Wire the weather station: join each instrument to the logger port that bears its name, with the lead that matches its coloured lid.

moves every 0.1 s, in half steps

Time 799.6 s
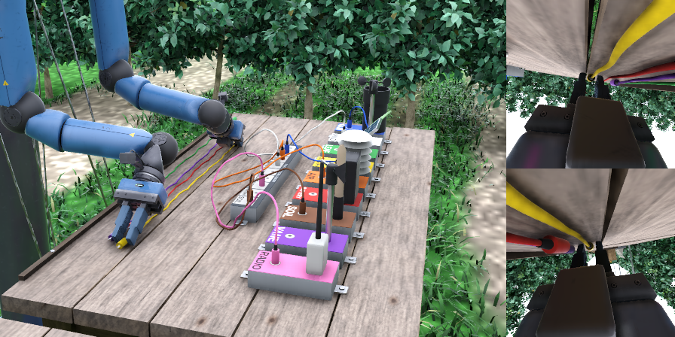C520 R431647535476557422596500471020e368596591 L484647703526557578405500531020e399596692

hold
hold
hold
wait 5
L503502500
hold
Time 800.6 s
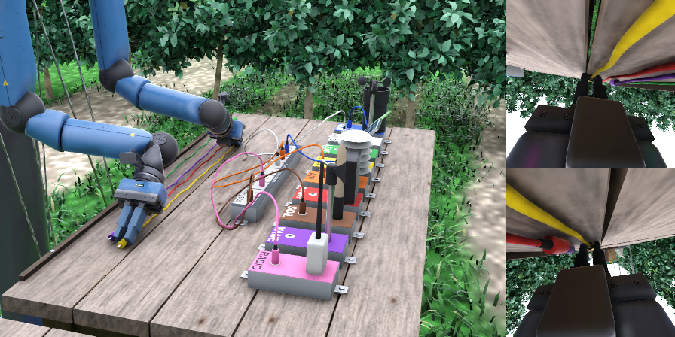C520 R431647535476557421596500471012e368596591 L484647703525557578405500531013e399596692

hold
R505486504506504492500 L507486495493498499500
R511468511508508483500 L513468490485494496500
R519452518509510476500 L517452485479490494500
R524444524512512471500 L520442480476490491500
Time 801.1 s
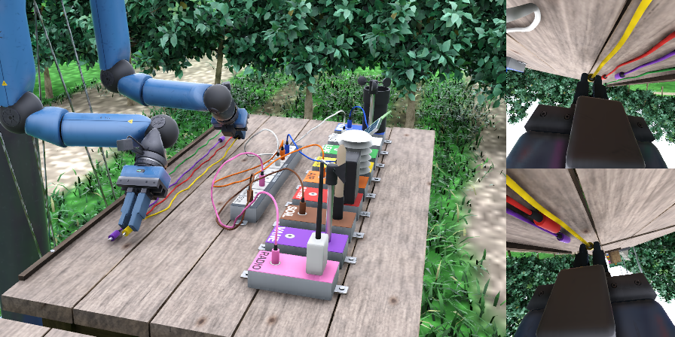C520 R435639538480565427593488465012e367596591 L487639700524566572404507526013e400596692

R529442528515514468500 L525440474475490490500
R534444532514514470500 L529442472473490492500
R540448537514512470500 L533446470473490492500
R545452540514512470500 L536448467473490492500
R546454541514514470500 L540450465473490492500
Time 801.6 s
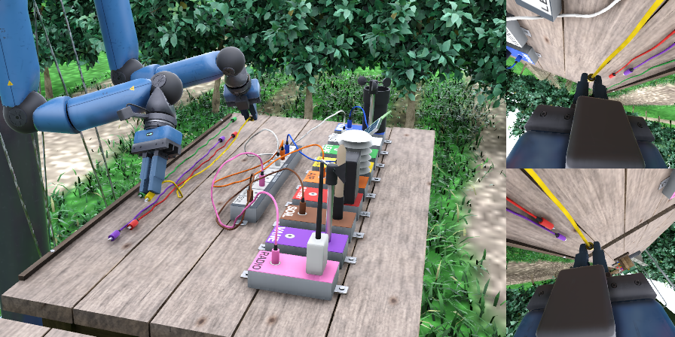C520 R445624548494578438581468451012e370596591 L496623692524580555403520513013e408595689

R548456546515514468500 L542454462473490492500
R550458550515514468500 L543456458473490492500
R552462551514514470500 L546458457473490492500
R558464553515514471500 L547462456473490492500
R558468556515514471500 L549464454473490492500
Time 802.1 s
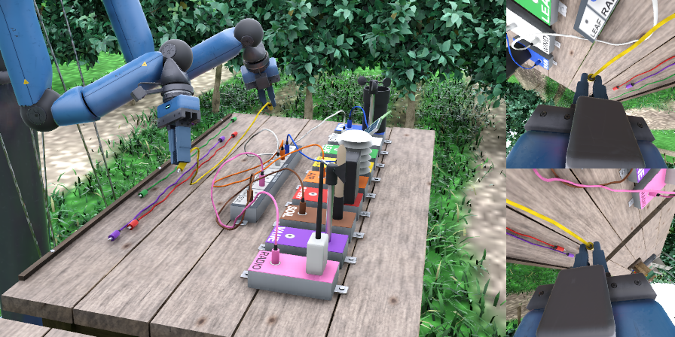C520 R458614561508585448563455437012e380595591 L507613681526589538404529498013e423591684

R558470559517516472500 L550468453472488493500
R560470563517518472500 L551472451471488495500
R560474563518518474500 L550476450471488495500
R559478564520518475500 L550478450471488495500
R559484564520518475500 L550484450470488496500
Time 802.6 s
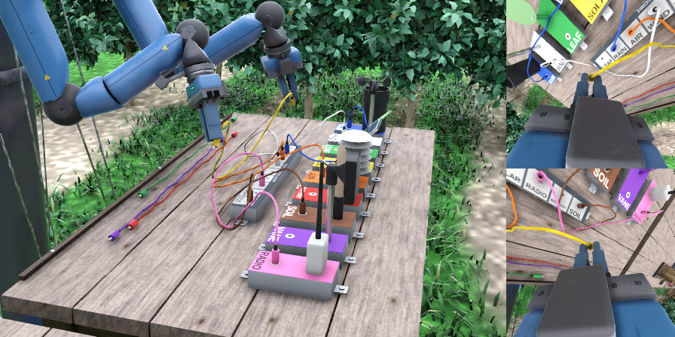C520 R477606580525589461536454419012e391592594 L523605666528595513407530477013e437585681

R557488563520520475500 L550490450470488496500
R555494563520520478500 L548496452470488496500
R553500562520520478500 L544502453470488496500
R551508558520522478500 L542512457470488496500
R548514556522522479500 L539520460470486496500
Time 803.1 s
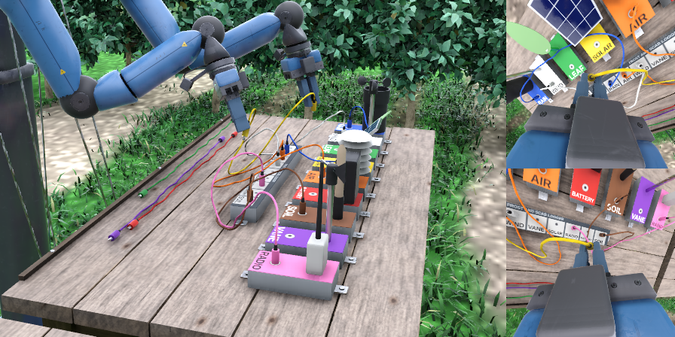C520 R492607597537589471509466406012e399589598 L536606653530595489412523458013e446579680

R543524549522522479500 L537528463471486498500
R538534545522520479500 L533536465470488499500
R533544539522520479500 L529548469468488498500
R530552533523522480500 L525556474470486496500
R522564527522522482500 L518566481471486498500
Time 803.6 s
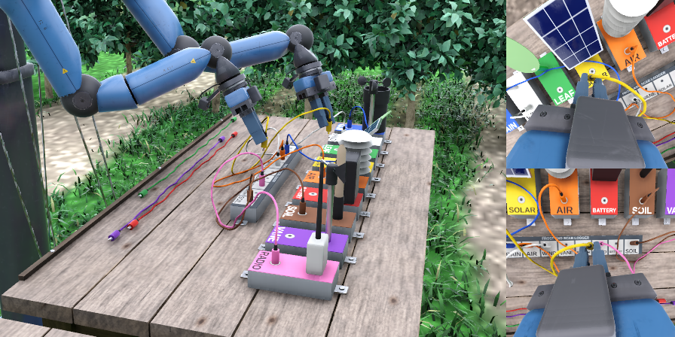C520 R502618608548585481484487402012e399589600 L545618644534588467419509442013e448578682

R517570521520520480500 L512572484473488499500
R509560512515516484500 L506562492477490500500
R502544504511512489500 L502546497484492498500
R500522500 L500526500
hold
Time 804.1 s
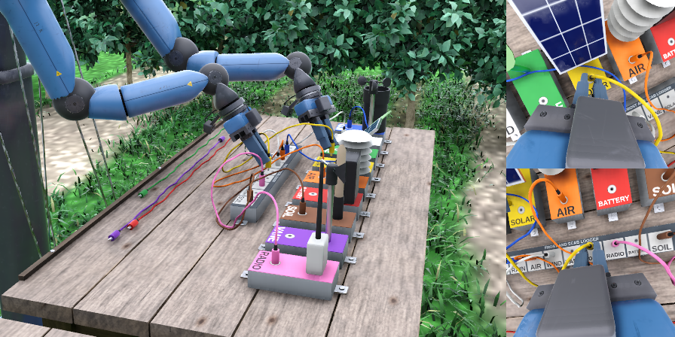C520 R504630611555582484472500404012e395590600 L546631642537582456423500436013e446580684

R498500499 L497500500500500500500
hold
hold
R499512502 L500512500
R499526502 L500522500
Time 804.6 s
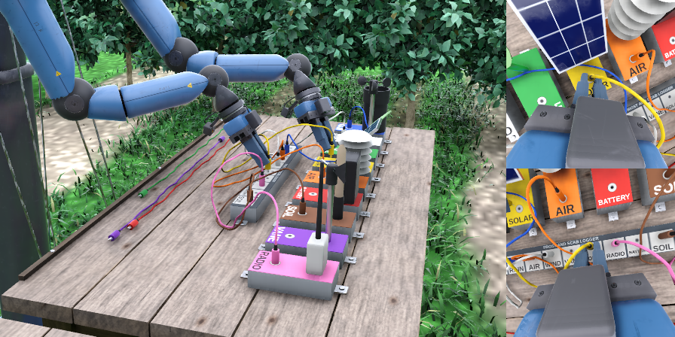C520 R504632611555582484472500404012e395590599 L546633642537582456423500436013e446580684

R500524500 L497522500
R500518500 L497518500
R498520499502500501500 L499520502500500503500
R497524500500500503500 L499524502
R496528499501500506500 L497528500502500504500
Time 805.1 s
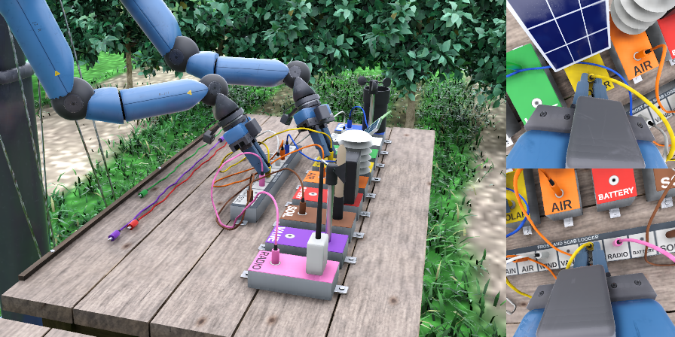C520 R504637611556581484472500404012e395590599 L546637642537582455423500436013e447579684

R496532499501500508500 L496532502504500508500
R496532499500500510500 L496532502
R496530499500500510500 L496530502
hold
R496528499 L496528502
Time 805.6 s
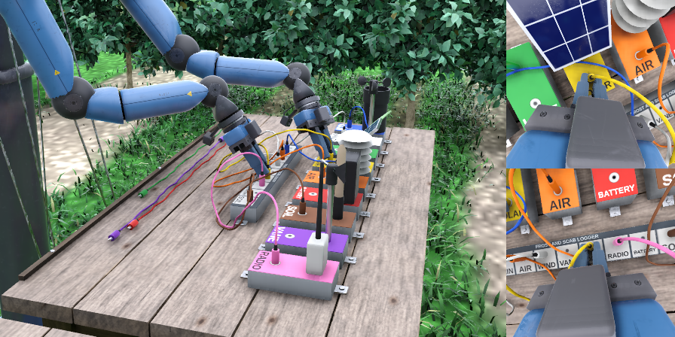C520 R504638611555582484472500404012e395590600 L546638642536582456423499436013e448578684

R498512499502500504500 L497514500502500504500
R500498500502500501500 L500498500503500500500
R500494500500500500500 L500496500501500498500
hold
R500494500501500498500
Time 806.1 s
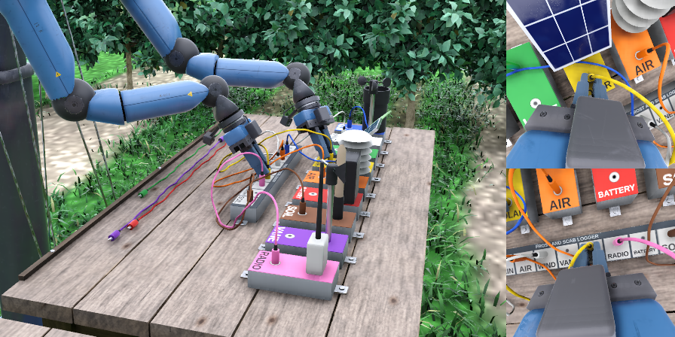C520 R504638611555582484472500404012e394591599 L546638642537582456423500436013e446580684

hold
hold
R500494500498500499511 L500496500500500500511
hold
hold
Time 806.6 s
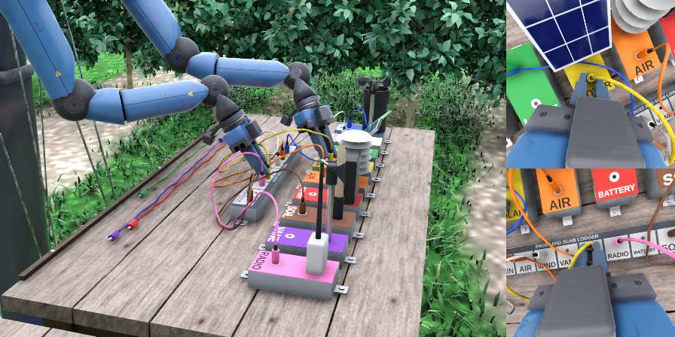C520 R504638611554582484472500404012e395590599 L546637642537582456423500436023e447579684

hold
hold
R497504500
R497498500 L499496502
R490478503495494503500 L494478508507504501500
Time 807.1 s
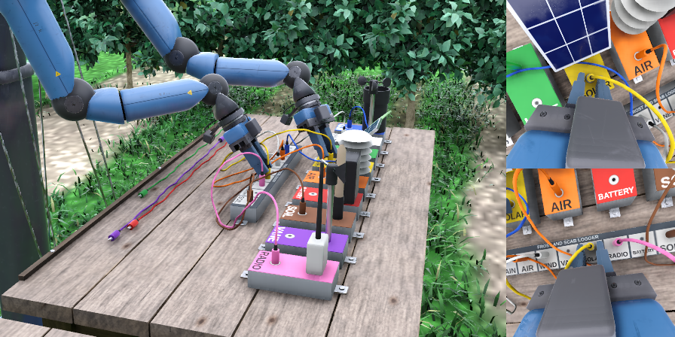C520 R504637611555582484472500404023e394590599 L546637642537582456423500436024e446579684

R480454502490488510500 L489456517514508501500
R470434499483482515500 L480438525523510500500
R462428496479478517500 L473432535529512502500
R459432488478478518500 L468434541530514504500
R458442479478478521512 L465440544530514504512
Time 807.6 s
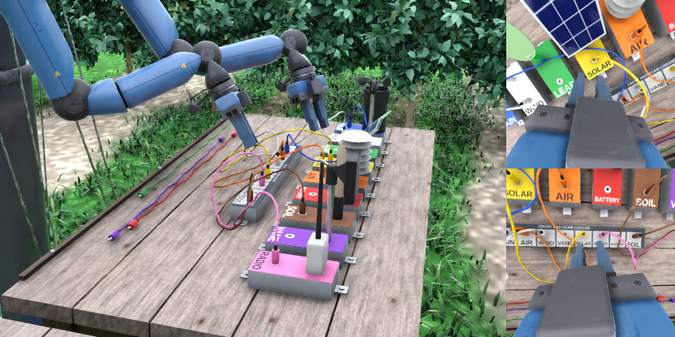C520 R494618609546586479493480402023e394591600 L539619652532591474416514447024e444581684

R454452474478476521500 L462452549530514504500
R454462469477476520500 L459460552530514504500
R450472463477478520500 L455468557530512504500
R450478460478478521500 L454474558532512502500
R448488456478478521500 L452482561530514504500
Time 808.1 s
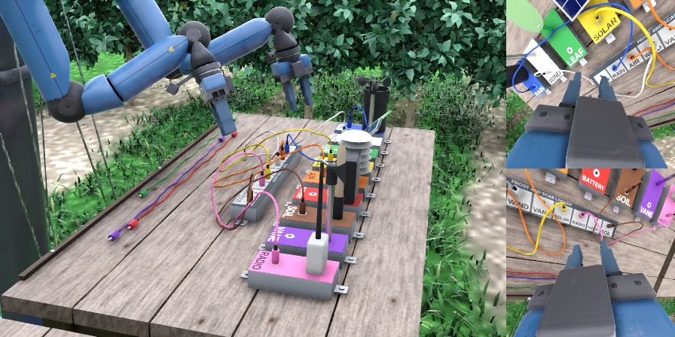C520 R481610600535589470520461410035e391592599 L527610667528596497410525463036e440584685

R447496454478478521500 L451490563530514504500
R449502452478478521500 L451498566530512504500
R448508449478480521500 L450502567531512506500
R448514446479480524500 L448506566531512506500
R447518448479480524500 L448510566531512506500
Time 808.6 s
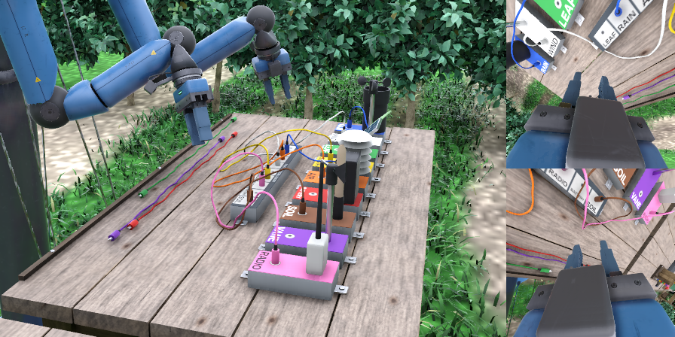C520 R466612586524588458547452426035e383594595 L513610685525595521406529482036e430589687

R447522448481480524500 L451514566531512506500
R448524449480482525500 L451518566531512506500
R452524452482482526500 L452522561528512507500
R452526454482484529500 L453524560528512507500
R453528456482486529500 L454526555529510508500
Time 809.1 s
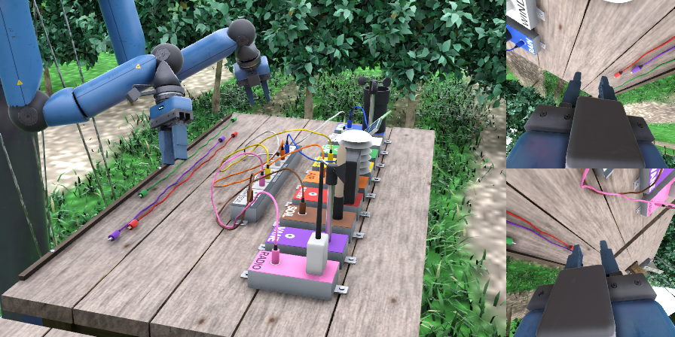C520 R454618573512584447568455443035e373596593 L501615701523588541403526499036e415594691

R454528459482486529500 L456526552528510509500
R456528463484486530500 L460528550527510508500
R459530465484488530500 L460530550527510508500
R461530469484488530500 L461532546527510508500
R463528473485490532500 L465534541527508508500
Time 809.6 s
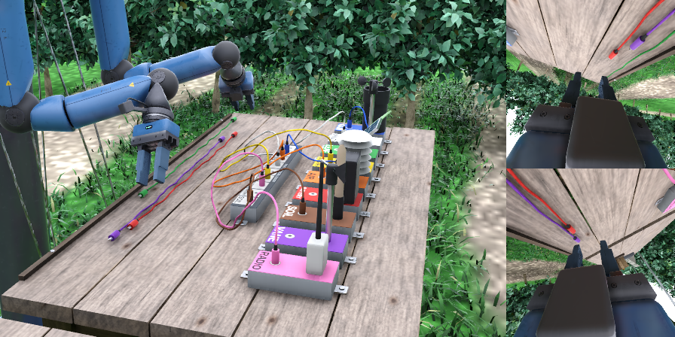C520 R442626563496576435586470459035e366596591 L490623715522576561402516515036e401596694

R466528476485490532500 L469536539527508508500
R469528481485490532500 L472536536525510510500
R471528485485492532500 L474536530524510509500
R476524489485492532500 L477534525522510507500
R482518494490494525500 L484526520519508505500
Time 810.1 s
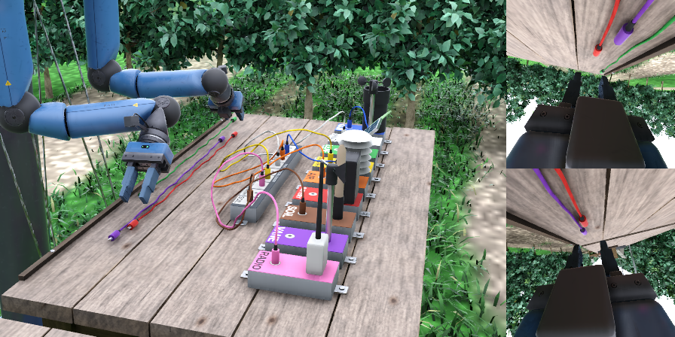C520 R433635558479561423595495470035e366596591 L482634725522560576404502527036e391596695

R488512499494496518500 L490518513513506503500
R494506501 L496510505506502502500
L499502502502500501500
R500500500500500500500
hold
R500498500
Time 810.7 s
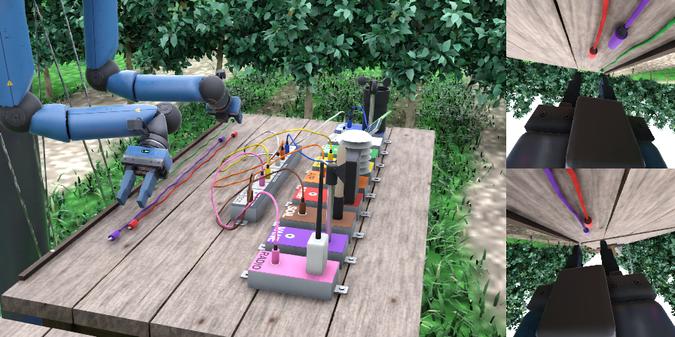C520 R432636558477558422596500472035e366596592 L481636726523557579404500528036e389596696

hold
R501508498500500500473 L501504498500500500484
R505524497500502500500 L503514500
R505532497 L504520498
R501532498 L504522498
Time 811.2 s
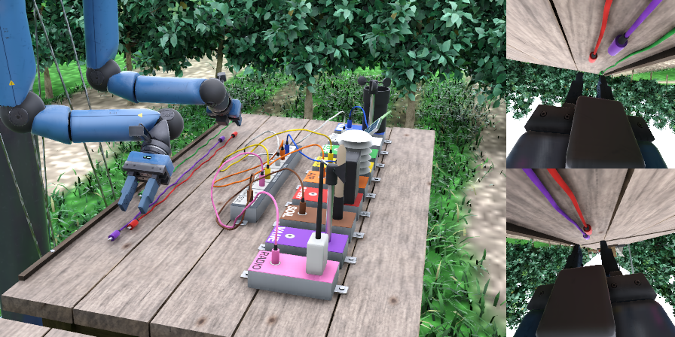C520 R432639557476557422596500471035e368596592 L481638726523557579404500528029e390596696

R500526500 L503520500
R500516500 L500518500
R503508500 L500514500
R507502498 L500512500
R510500497 L500510500
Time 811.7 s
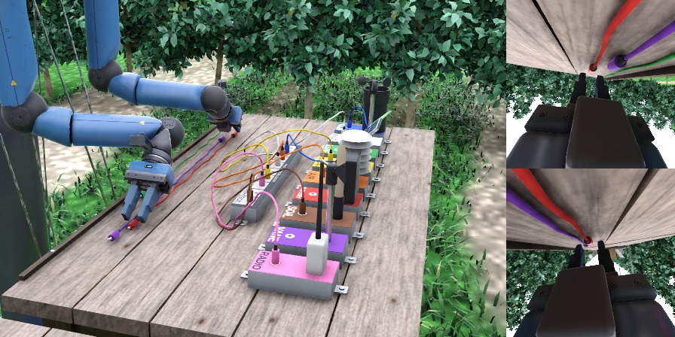C520 R433644557476558422596500471020e369596592 L482643726523557579404500528020e391596695

R510502497 L500510500
R507504498500500500509 L500508500
hold
hold
hold
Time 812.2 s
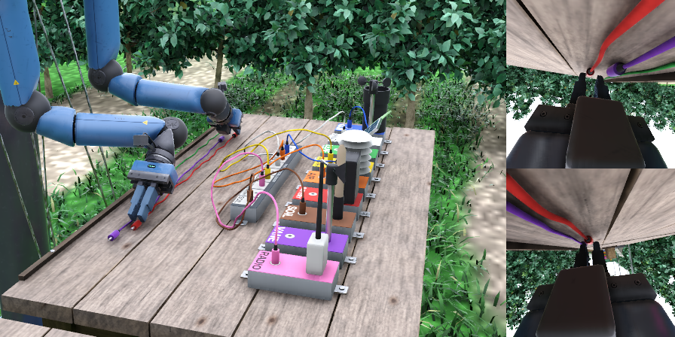C520 R435644557476557422596500471018e371596592 L482645726523557579404500528020e391596695

hold
hold
R499502502 L497502500
R499508502 L497508500
R500510500 L500512500
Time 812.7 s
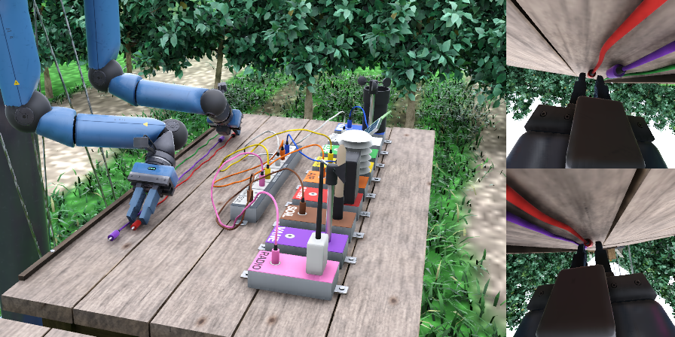C520 R435646557476557422596500471019e371596592 L481645726523557579404500528020e391596695

R501510498 L503510500
L500506500
R500502500 L500502500
hold
R500502500500500500481 L500500500500500500480
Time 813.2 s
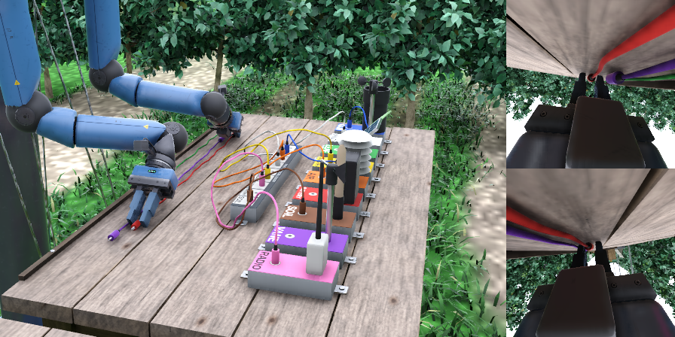C520 R435647556476557422596500471019e371596592 L482647726523557579404500528020e392596695

hold
hold
hold
hold
hold
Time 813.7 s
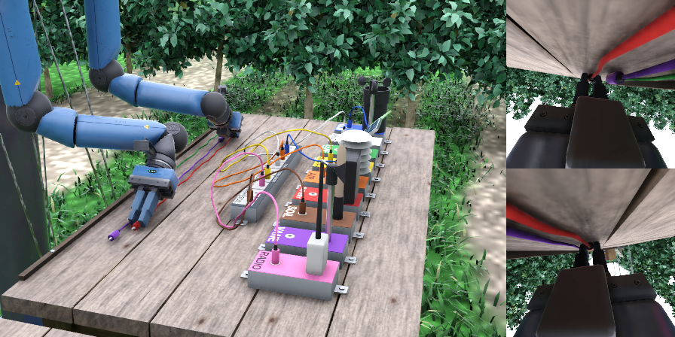C520 R435647556476557421596500471012e372596592 L482647726523557579404500528012e392596695

hold
hold
R504486501505504491500 L503484490494498498500
R510468503509508482500 L509466479485496496500
R516454505511510476500 L514452466478496493500
R522444507512512469500 L519442454475494490500
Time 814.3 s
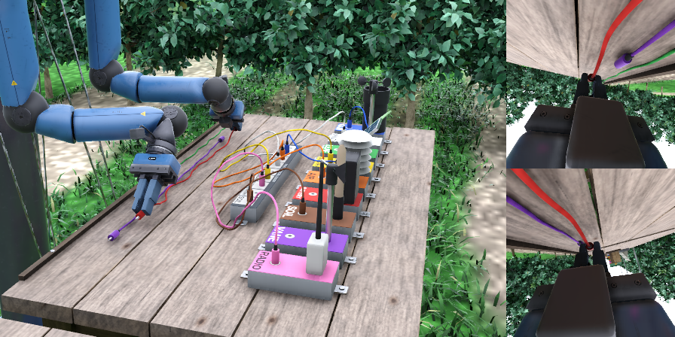C520 R437641557480564426593490466012e370596592 L484640722523564573404506526012e392596695

R527442511513512467500 L523440442472494491500
R531444512513512467500 L528444433472494491500
R536448513513514467500 L528448425472494491500
R539450512515514468500 L532450418471494492500
R542454515514512470500 L535454413471494492500
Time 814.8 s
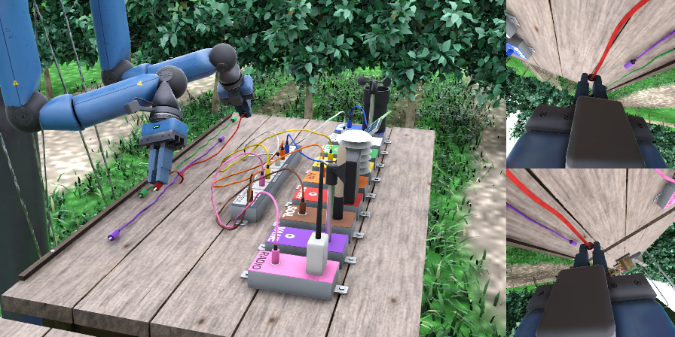C520 R446626560494578438581468452012e371596592 L491625702526580555404521517012e401596693

R543456516512512469500 L537456407471494492500
R545458517515514468500 L538458403472494493500
R546462519515516471500 L537462402472494493500
R548464520515516471500 L536466399472494493500
R547466521514514473500 L538468397472494493500
